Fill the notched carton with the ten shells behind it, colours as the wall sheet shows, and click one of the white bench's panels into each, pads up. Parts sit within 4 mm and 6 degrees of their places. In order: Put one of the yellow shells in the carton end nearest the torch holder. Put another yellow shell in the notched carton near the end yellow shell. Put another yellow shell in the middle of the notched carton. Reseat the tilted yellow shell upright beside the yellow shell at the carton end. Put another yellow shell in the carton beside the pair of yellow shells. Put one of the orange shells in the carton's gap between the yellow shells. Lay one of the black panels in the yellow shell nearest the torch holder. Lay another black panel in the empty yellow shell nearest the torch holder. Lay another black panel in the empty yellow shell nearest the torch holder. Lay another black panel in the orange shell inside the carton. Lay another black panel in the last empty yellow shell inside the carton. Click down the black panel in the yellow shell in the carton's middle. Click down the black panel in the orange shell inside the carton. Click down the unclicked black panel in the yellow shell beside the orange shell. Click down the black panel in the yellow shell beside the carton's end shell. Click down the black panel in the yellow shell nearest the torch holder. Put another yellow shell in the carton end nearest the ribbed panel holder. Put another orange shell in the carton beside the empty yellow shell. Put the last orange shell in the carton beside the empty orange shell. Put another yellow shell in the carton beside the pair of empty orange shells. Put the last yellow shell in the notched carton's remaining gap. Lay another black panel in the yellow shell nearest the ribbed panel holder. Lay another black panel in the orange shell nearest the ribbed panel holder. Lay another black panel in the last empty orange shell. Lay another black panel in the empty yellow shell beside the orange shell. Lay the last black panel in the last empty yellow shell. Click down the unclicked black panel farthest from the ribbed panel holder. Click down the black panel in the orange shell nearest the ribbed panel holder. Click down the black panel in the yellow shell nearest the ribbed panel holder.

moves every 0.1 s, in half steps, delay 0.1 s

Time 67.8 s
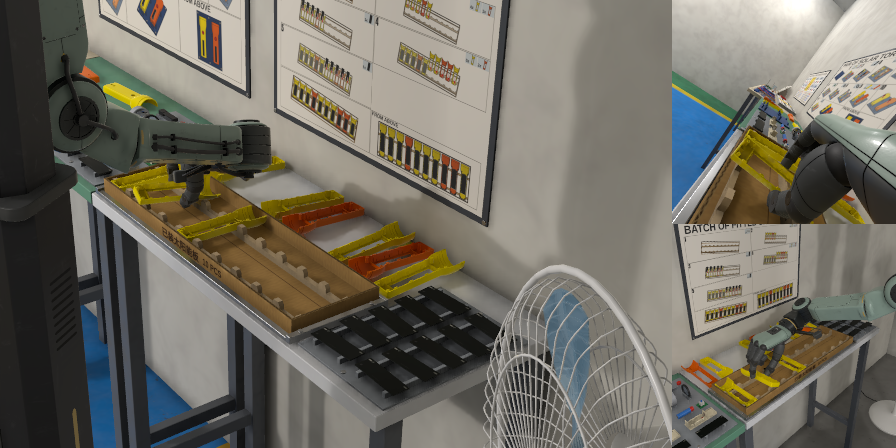C528 R439709682475590536457456579018t519531649i520583650m508552589r487548580e414635587

Rt501505499i501495499m500500498r500500498
Rt501510498i501490498m500499496r500500496
Rt501511497i502489497
R500496500t501513497i502488497m500500496r500500496
R500476500m500500496r500500497
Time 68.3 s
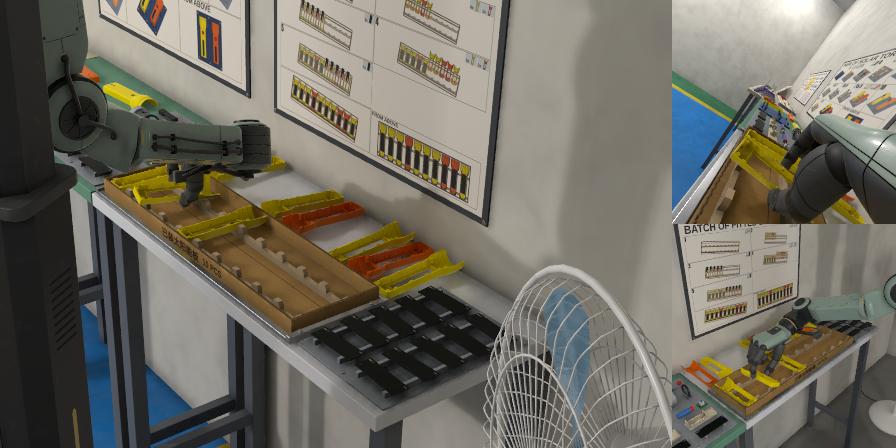C528 R439709682475590536457456579015t520533648i521581649m508551585r487548575e414635587

R498454502498500498500i501489498m500500496r500500497
R493444512487496489500m500500496r500501497
R483448523476492477500
R478474533472488468500m500500496r500501497
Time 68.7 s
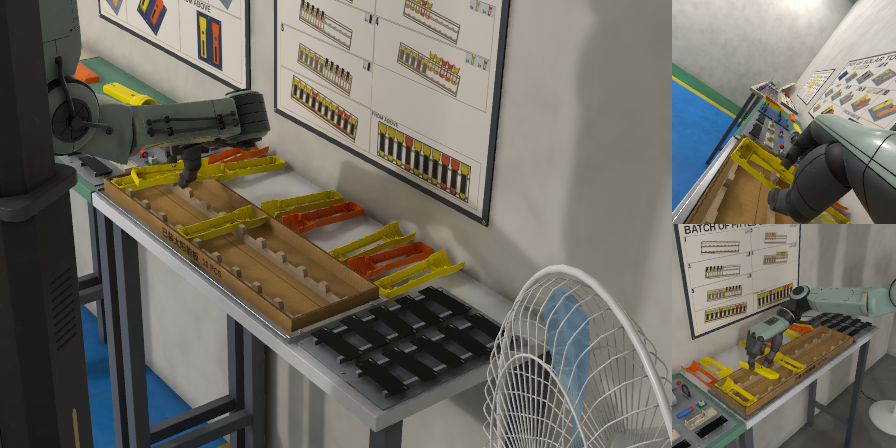C528 R438698685483595527451468581014t520533648i520581650m509552580r487549571e412635585

R474506538469486462500
R478522535474490466500m500501498r500501497
R486526525484494475500
R491524511491496487500m500502499r500502498
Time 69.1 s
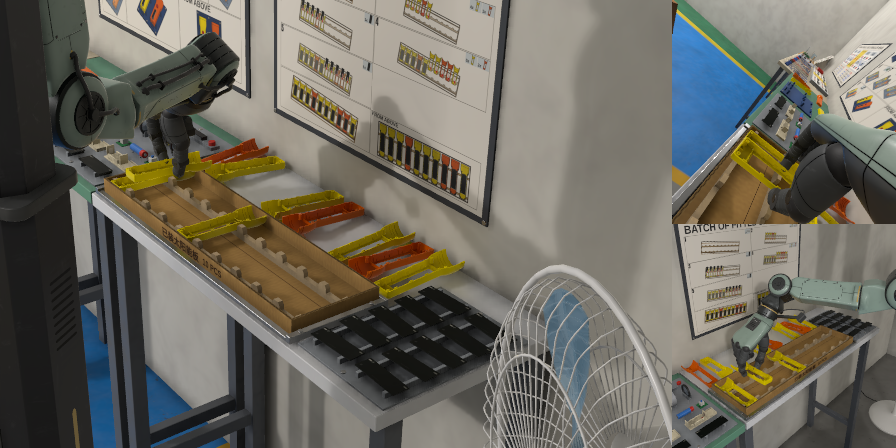C528 R435702691506600507440498580015t520533648i520581650m508552577r487550568e415635589

hold
R500502500
hold
hold
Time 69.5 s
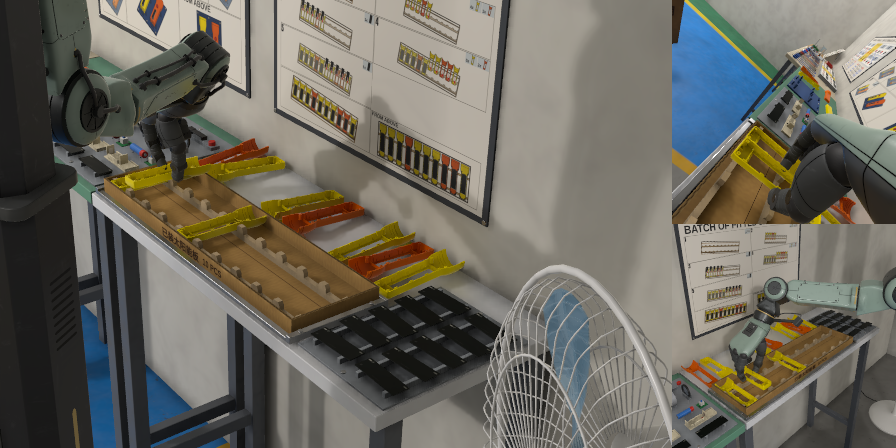C528 R434704691508600506440500580015t520533648i520581650m508554576r487552567e415635590

R502516498504500500500
R502532498508500499500
R502536498
R502530500
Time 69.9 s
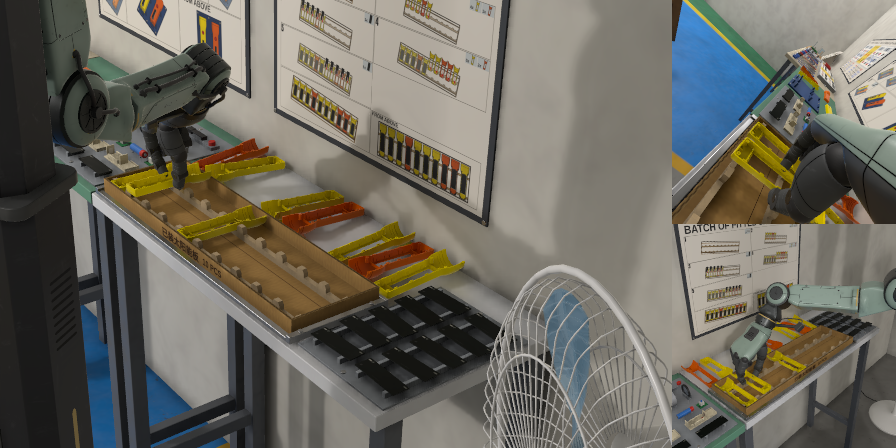C528 R434709691508599509440498580015t520533648i520581650m508554576r487552567e415635590

R500516500
hold
hold
R500500500
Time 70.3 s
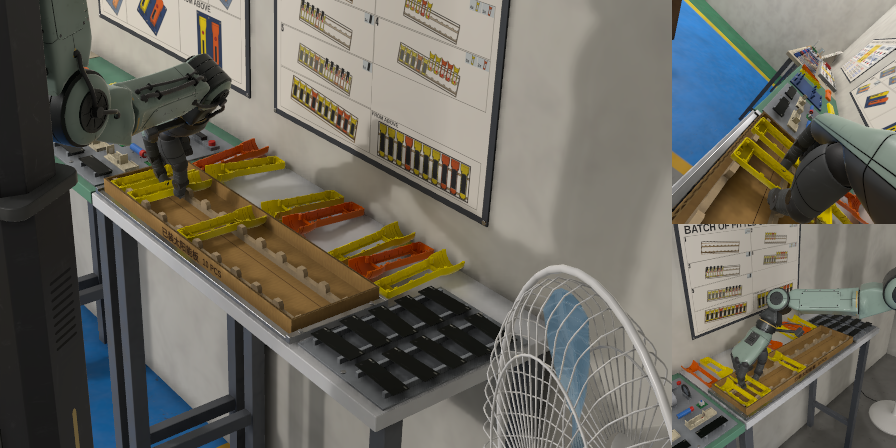C528 R434711691508599509440497580015t520533648i520581650m508554576r487552567e415635590

hold
Rt501506499i501494499
Rt500501500i500499500
R500500500t500499500i500501500
hold
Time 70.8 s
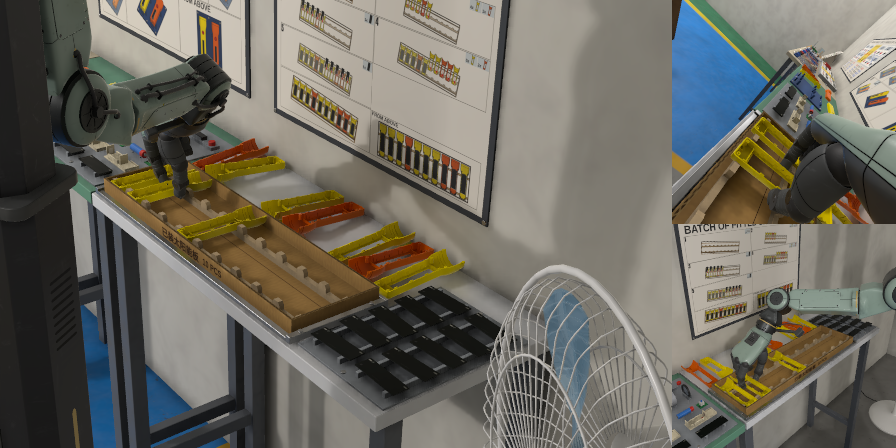C528 R434711691508599509440497580018t519531649i520583650m508554576r487552567e415635590

Rt500499500i500501500
R500498500
R500496500t500498500i500502500
R500496500t500498500
R500486500
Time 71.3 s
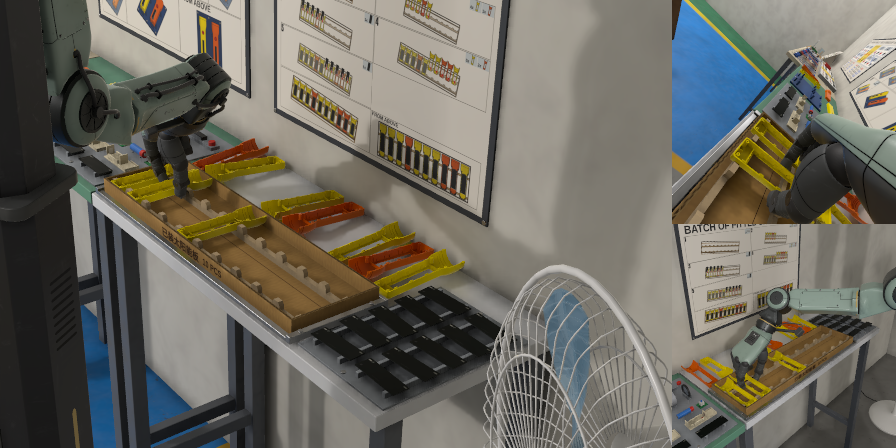C528 R434711691508599509440497580021t519529649i520585650m508554576r487552567e415635590

R502464500t500498500m500499505r500498505
R519454515498502502500m500500507r500498506
R549458543496504504500t500498500m500500507r500499506
R573470567492504507500m499500507r500499507
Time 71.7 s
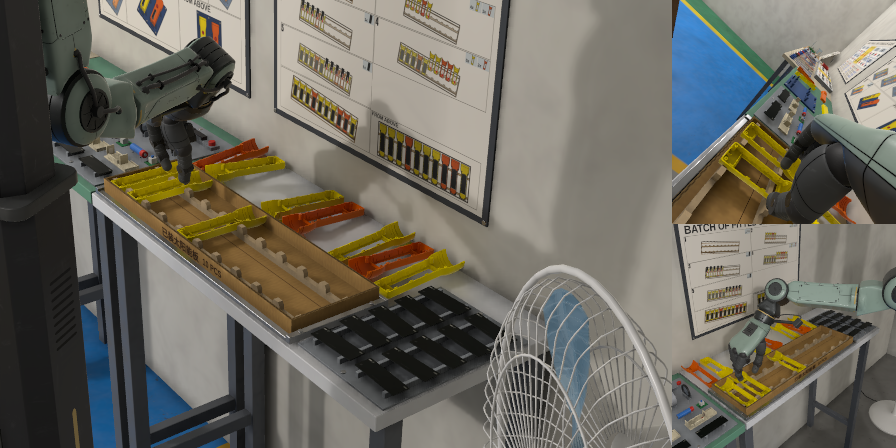C528 R439702695507599508441497581023t519528649i520585650m509553583r487550573e417635594

R585486579492504507500m499499506r500499506
R585496579492504507500r500499505
R579498571492504505500m500500502
R570498562494504504500m500500502
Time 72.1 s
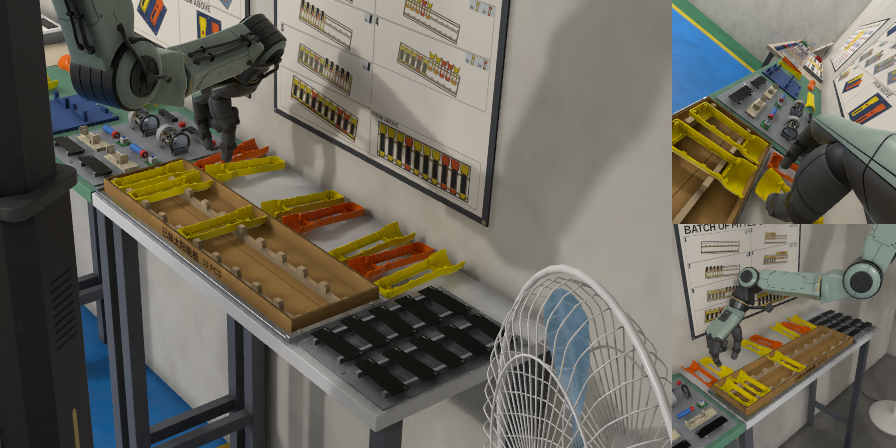C528 R457701711501600502443499582023t519527649i520586650m508552588r487549579e432629617

R549510543
R530520526500502500500
R513516509500502500500
hold
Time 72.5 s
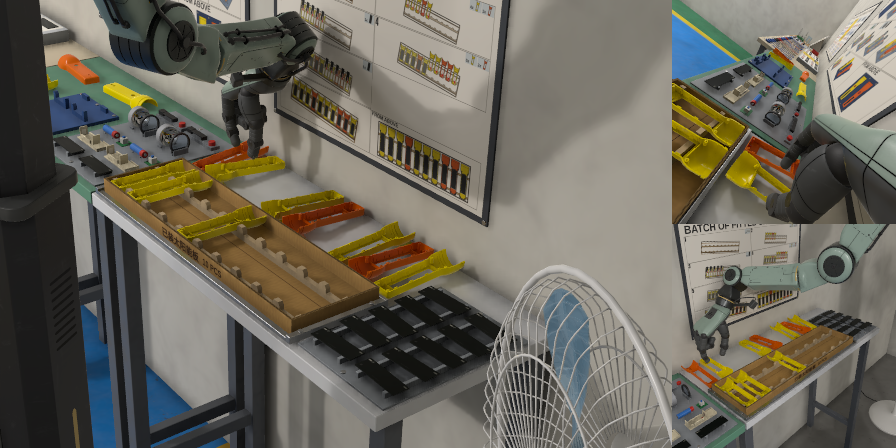C528 R465704718499600500445500583023t519527649i520586650m508552590r487549580e440623627

R498500498
hold
R498504500
R496520502
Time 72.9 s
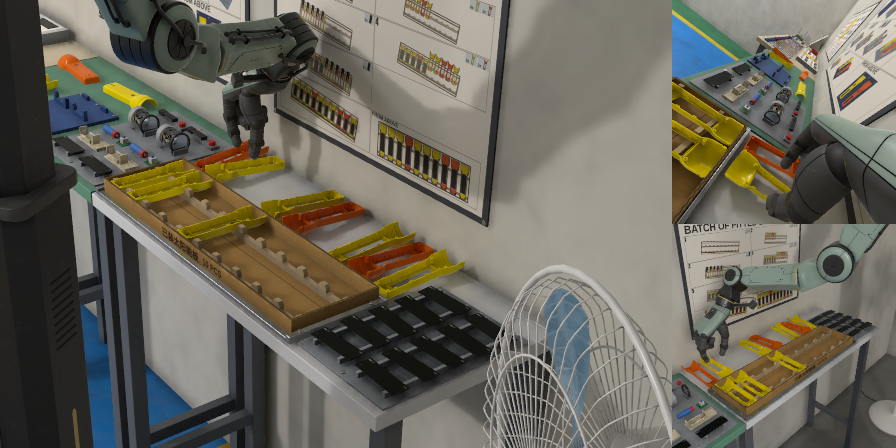C528 R465704718500600500445500583023t519527649i520586650m508552590r487549580e440623627

R494536502500498498500
R496542500
R500538500
R500522500
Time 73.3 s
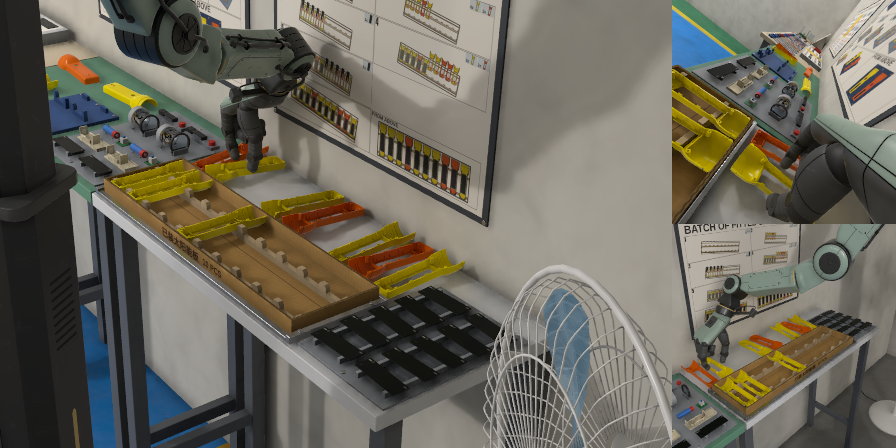C528 R464712718500600500444500583023t519527649i520586650m508552590r487549580e442621630

hold
hold
Rt500502500i499499500
Rt500505500i500495500
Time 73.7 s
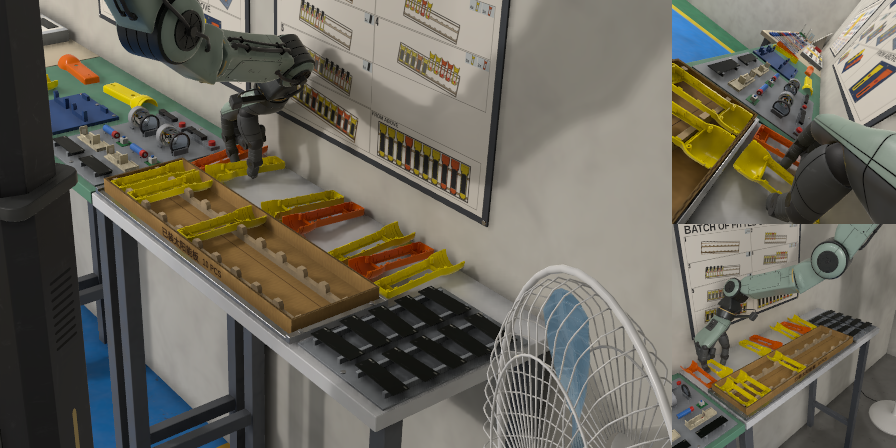C528 R464713718501600500444500583023t519527649i520586650m508552590r487549580e442621630

hold
Rt500504500i500495500
Rt500501500i500498500
Rt501506498i501493498m500500498r500500498
Rt501511497i502488497m500500496r500500496
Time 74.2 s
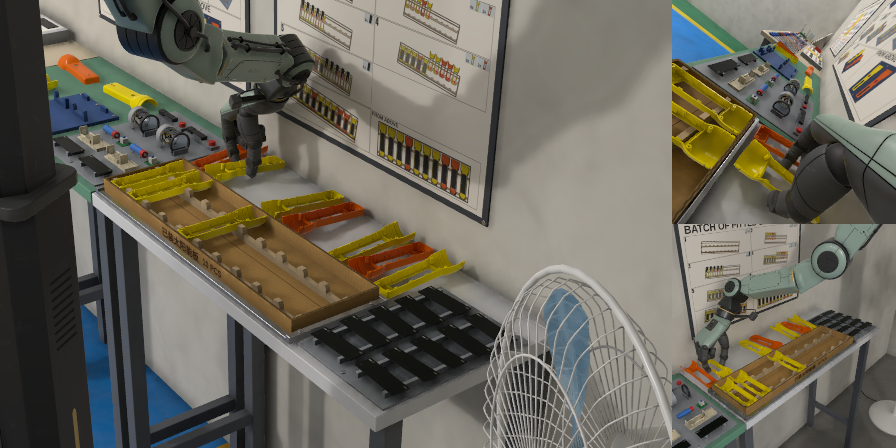C528 R464713718501600500444500583017t519531649i520582650m508552589r487549579e442621630

Rt501512497i502488497
R500496500t501512497m500500496r500500497
R500478500m500500496r500500497
R500458500500502500500m500500496r500500497
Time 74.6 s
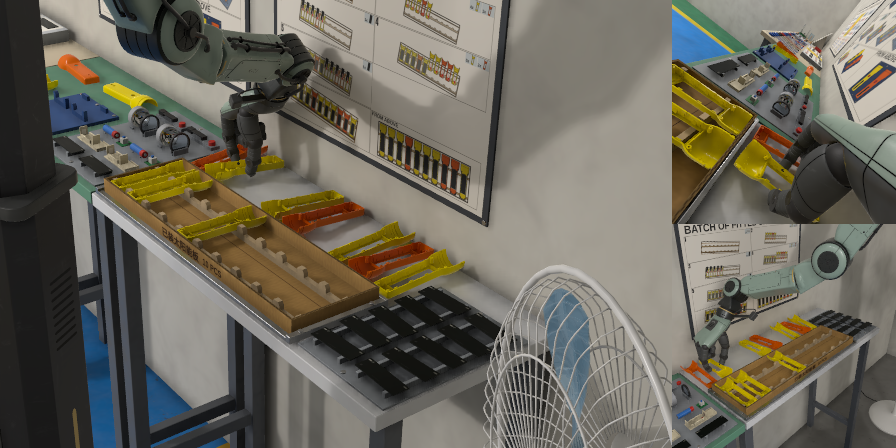C528 R464711718501600500444500583015t520532648i521581650m508552584r487549575e441621629

R498446496500510500500t501511498i501489497m500500496r500500497
R495438492498520502500m500500496r500501497
R491454485498536502500
R486480477498552502500m500500497r500501497
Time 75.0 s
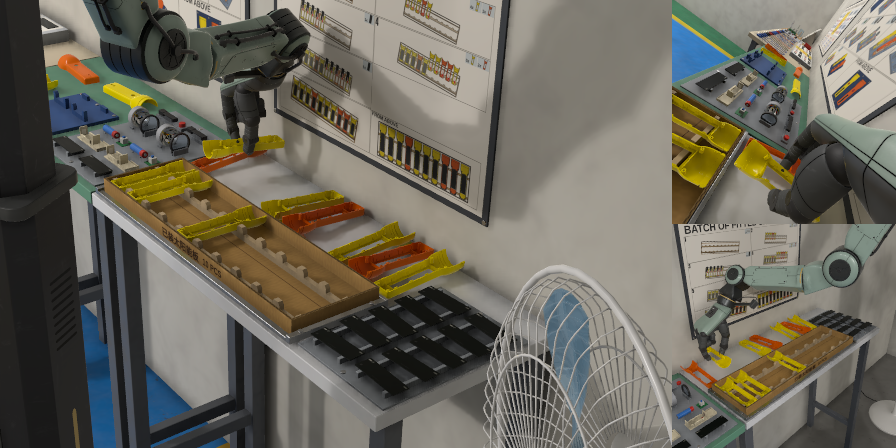C528 R463699716500600500458500591015t520532648i520580649m508552579r487550571e435627620

R484498471498560504500
R484500473500560504500m500501498r500501498
R486500475500558502500
R486500477500554502500m500502499r499501499
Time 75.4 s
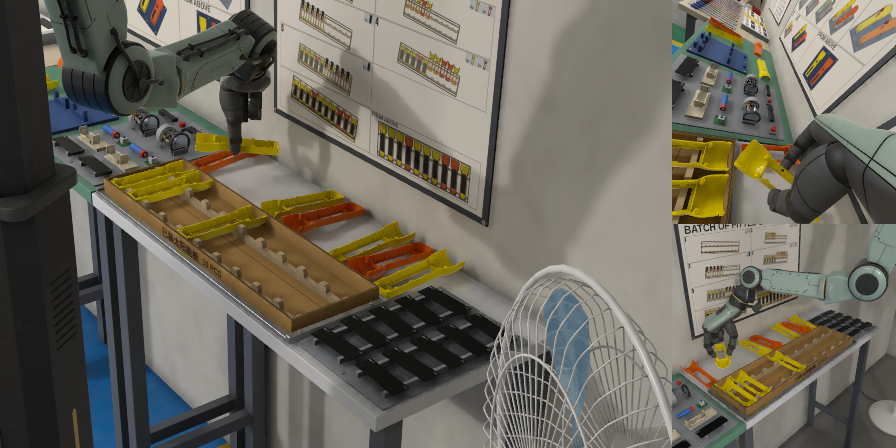C528 R460699710497600500502500600015t520532648i520580649m508553577r487551568e424633606

R487500479500552502500
R487500479500550502500
R487500479502550502500
R489500479502550502500
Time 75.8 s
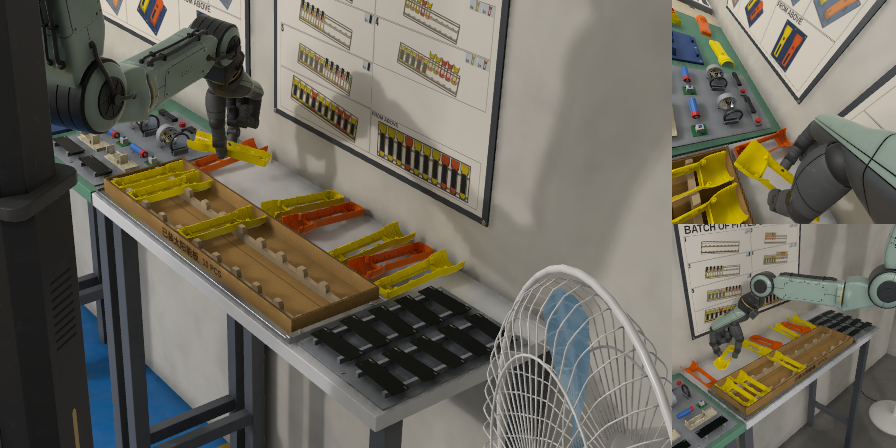C528 R457699706495600502540500592016t520532648i520580649m508554576r486551568e418635597

R488500477500548502500
R486500477500548502500
R487500479500550502500
R489500479502550502500
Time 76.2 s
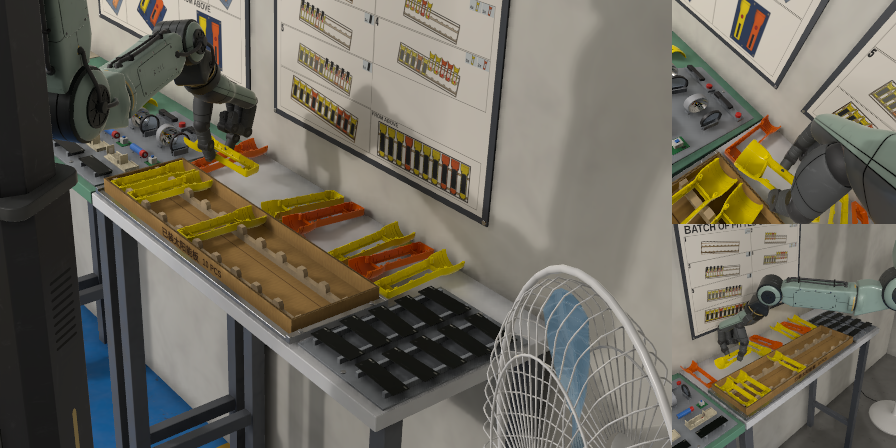C528 R454698701495600505571500571016t520532648i520580649m508554576r486551568e414635591

R487500479502550502500
R484500477500554502500
R484500475500556500500
R484500475502560500500
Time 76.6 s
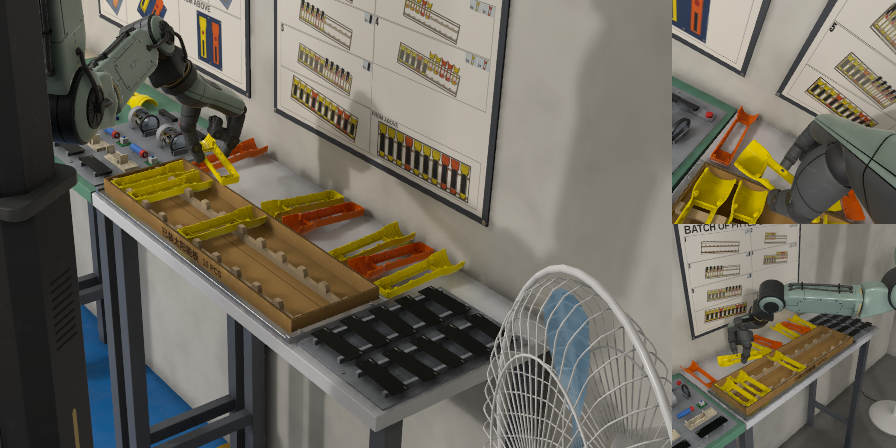C528 R451698696497600509593500537016t520532648i520580649m508554576r486551568e413635591

R484500473502564502500
R482500471502566502500
R480500469502572502500
R478500467502576502500
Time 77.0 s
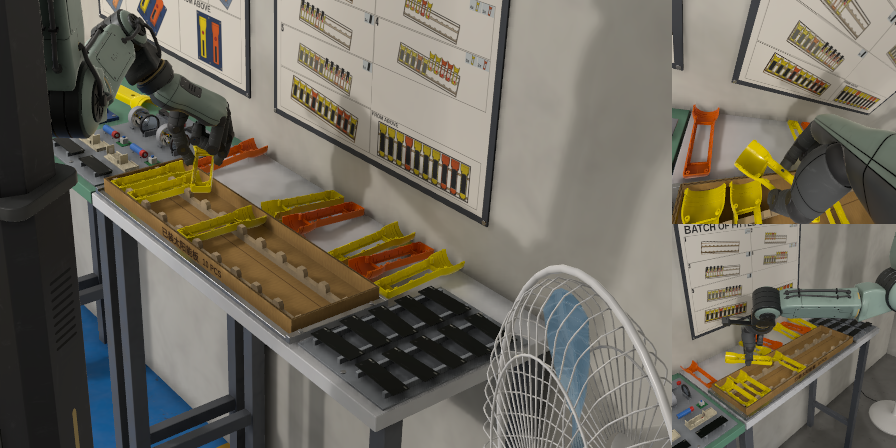C528 R448698689502599513599500487016t520532648i520580649m508554576r486551568e413635596

R478500467500578500500
R478502467500578500500
R478504469500572500500
R482508473500564502500
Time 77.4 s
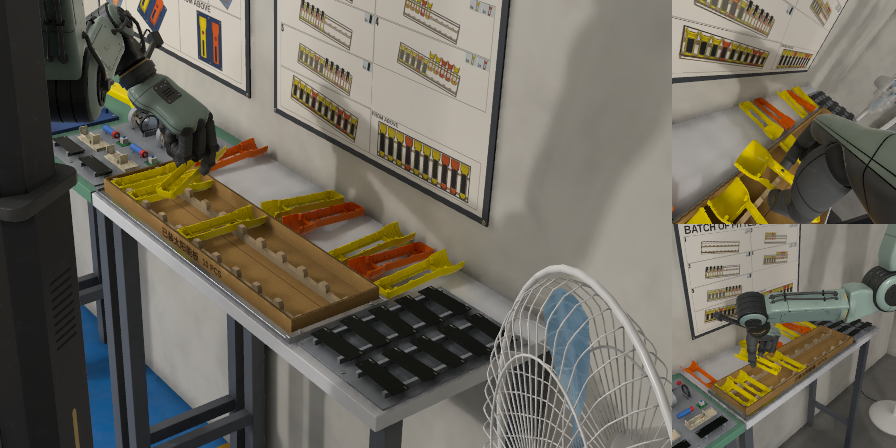C528 R444698682511599513576500435016t520532648i520580649m508554576r486551568e412633606

R489516483498544502500
R493520492498522502500
R496514496498510502500
hold
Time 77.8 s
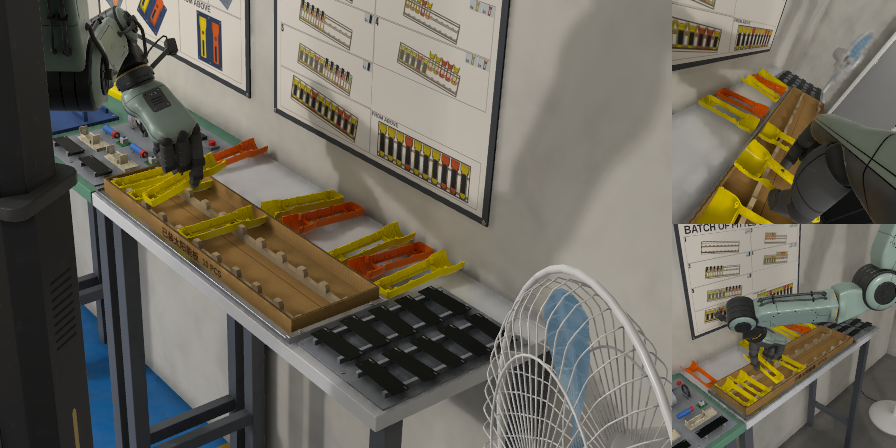C528 R442702680513599510560500420016t520532648i520580649m508554576r486551568e413632611

hold
R500502500
R502514500498498502500
R502528500
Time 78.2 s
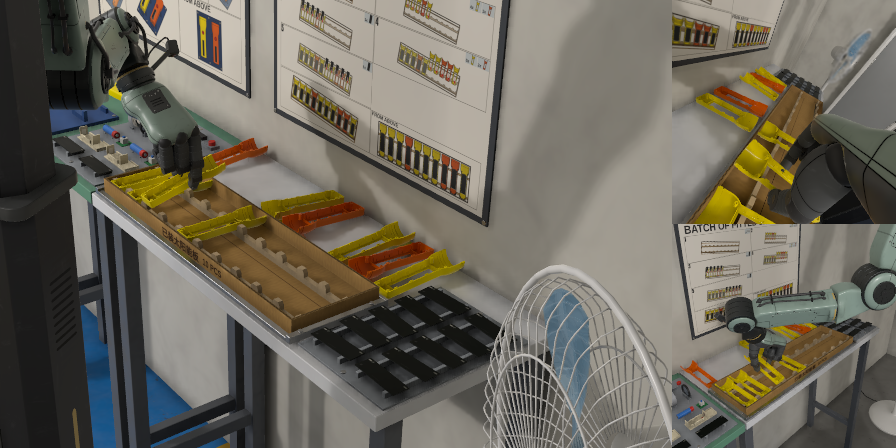C528 R442704679512599509560500420016t520532648i520580649m508554576r486551568e413632612

R500534500500498502500
R500534500
R502528500
R502520502
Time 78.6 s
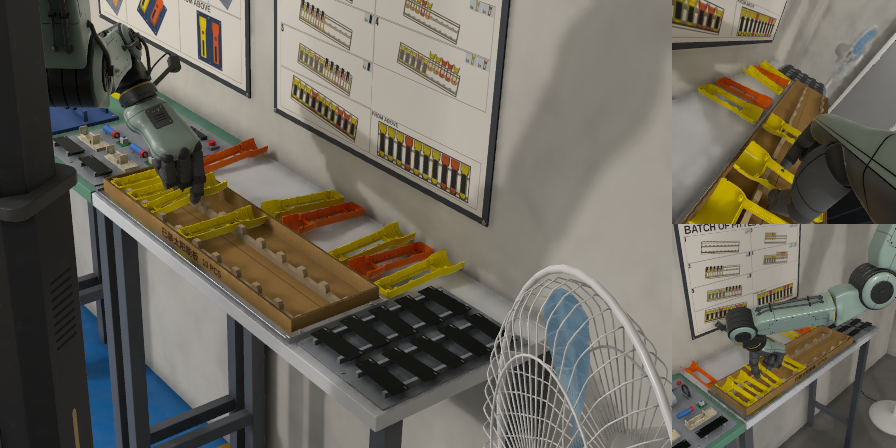C528 R442710679511599509561500421016t520532648i520580649m508554576r486551568e413632613

R500510502
R500504500
hold
hold
R500502500t501506499i501495499
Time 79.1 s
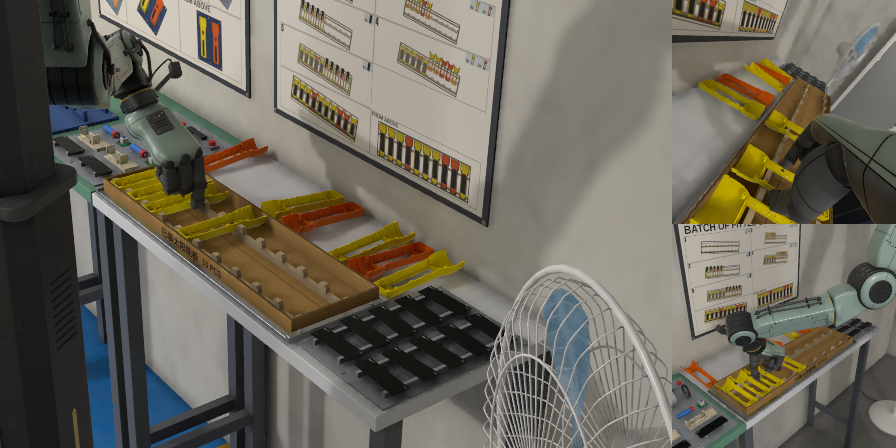C528 R442712680511599509561501421017t520532648i520581650m508554576r486551568e413632614

Rt500501500i500500501
Rt500499500i500501500
R500500500
Rt500499500i500500499
R500498500t500499500i500501500
R500496500t500498500i500501500
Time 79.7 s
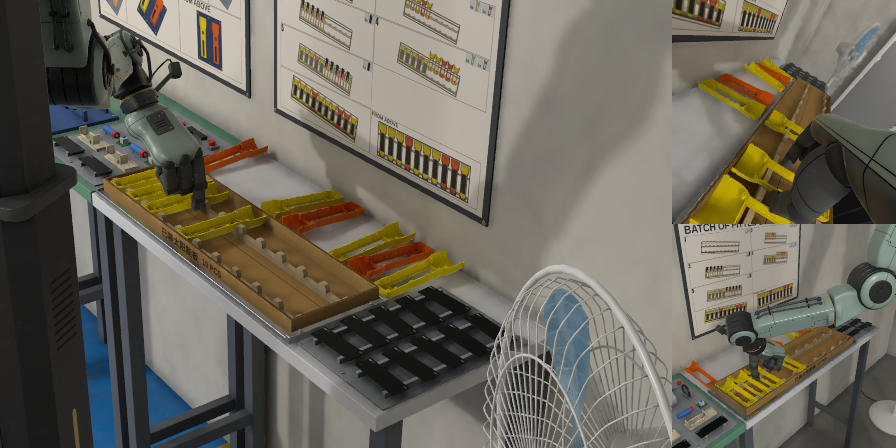C528 R442711680511599509561501421020t520530648i520583649m508554576r486551568e413632614

R500492500i500501500
R500476500
R502460502500496500500t500499500m500499502r500499502
R505456514498476502500t500499500i500501500m500499506r500498506
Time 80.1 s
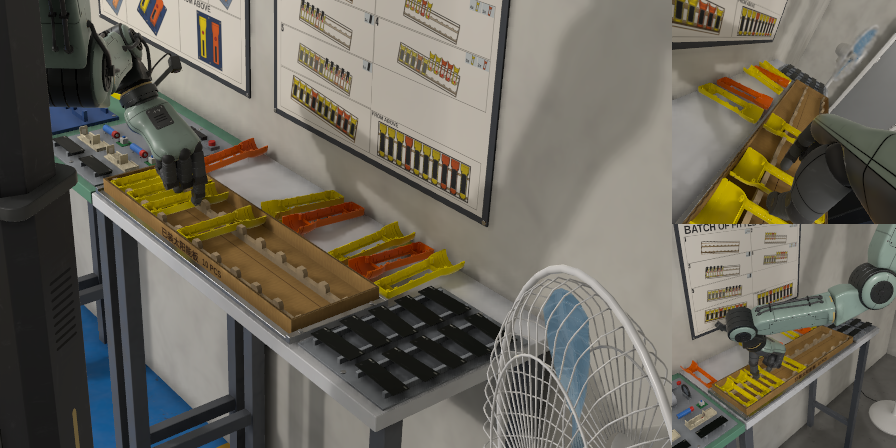C528 R443706680511599510562501421021t519528648i520584649m508554576r486551568e413632612

R510462527496454504500m500500507r501499506
R512476537494436504500t500499500m500500507r501499507
R515490541494428502500i499501500m500499506r501499506
R515500543494424502500t500499500m500498505r500499505
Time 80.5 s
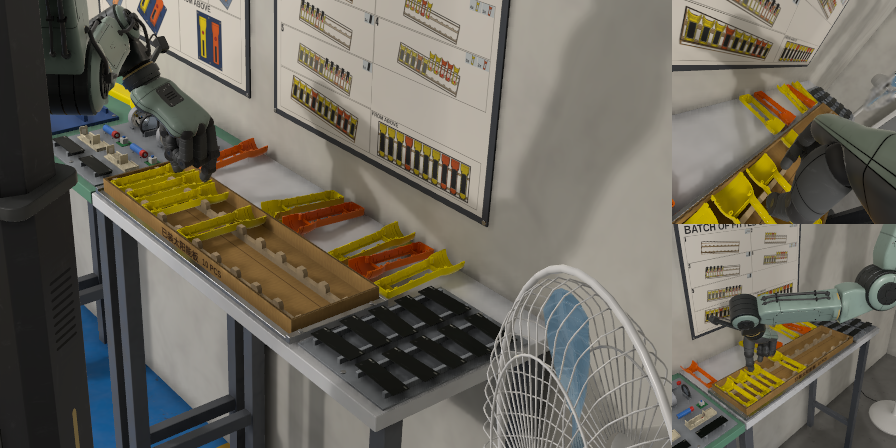C528 R445701687503600509589501455022t519527648i520585650m508553585r487549577e413633607

R515500545494422500500m500499504
R513498545494422500500
R513500543494424498500m500501502
R513500543494426498500
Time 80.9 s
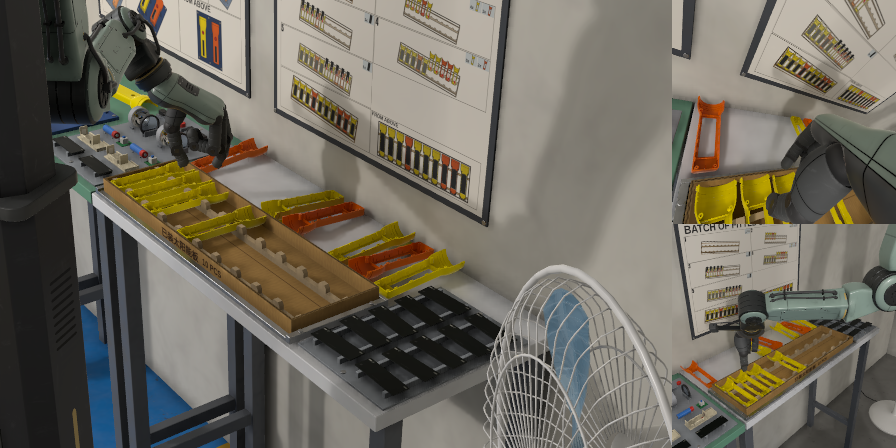C528 R448701697499600502599501512023t519527648i520586650m508552589r487549579e414634602

R513500541494428498500
R511498539496432496500
R510500535498436496500
R510500533498440496500
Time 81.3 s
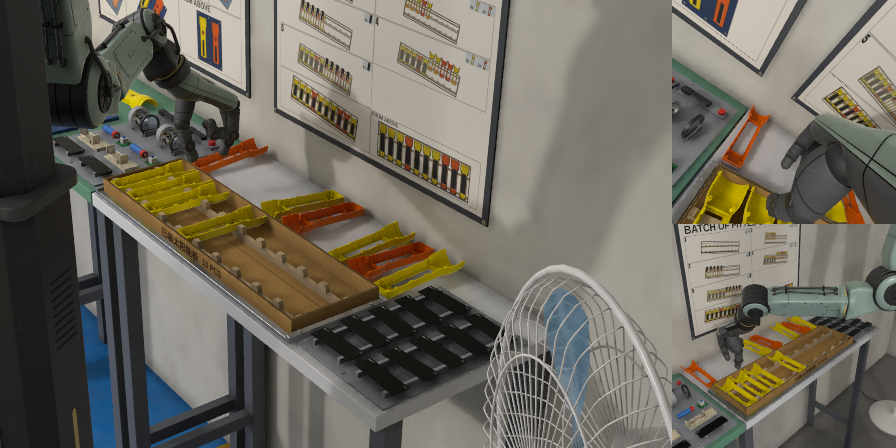C528 R450700705501600497580501560023t519527648i520586650m508552590r487549579e415634601

R508500534500442496500
R508500534500444496500
R508500532498446496500
R508500530500448496500
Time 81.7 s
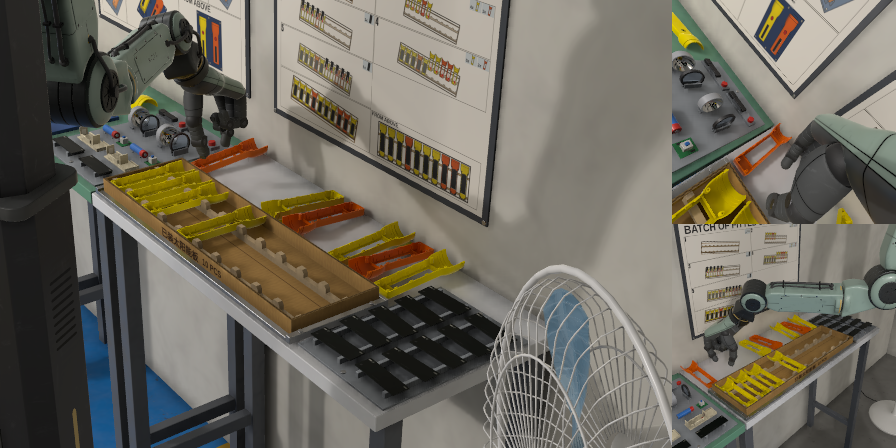C528 R452700712506600496548501588023t519527648i520586650m508552590r487549579e417634603

R508498530500448496500
R508500528500448496500
R508500528502450496500
R508500528502450496500
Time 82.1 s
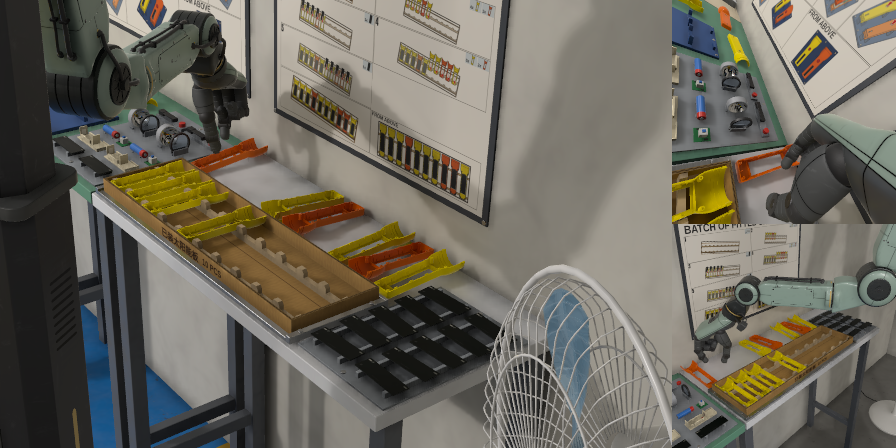C528 R454700719511599499510500599023t519527648i520586650m508552590r487549579e421633608

R508498528500448496500
R508498528500448496500
R510500529502448496500
R510502529504446496500
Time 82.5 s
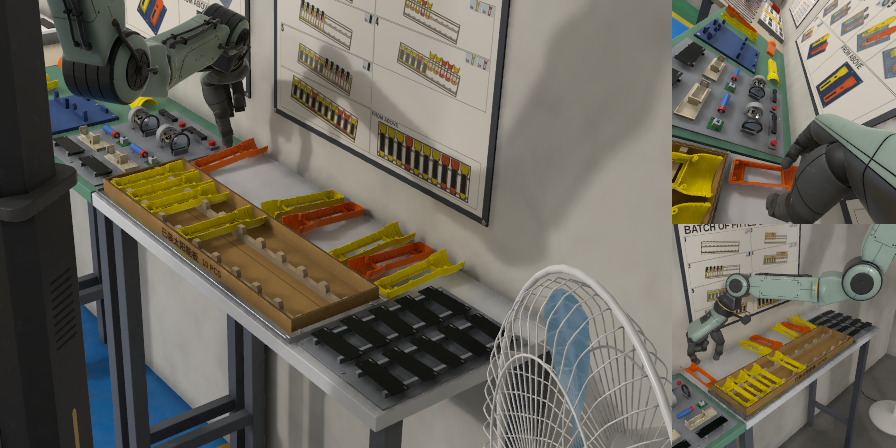C528 R456700725515599504471500596023t519527648i520586650m508552590r487549579e427629618

R510502529504444496500
R510508525502450496500
R505518518502466498500
R503520508502484500500
